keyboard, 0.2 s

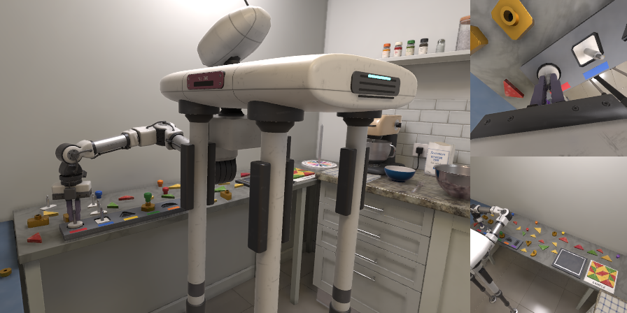R -549 404 936, 0 100 0, 95 0 32, 10. Base. Camera 1320, 0 19 98, 100 -2 0

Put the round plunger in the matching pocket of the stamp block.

> f5 x10
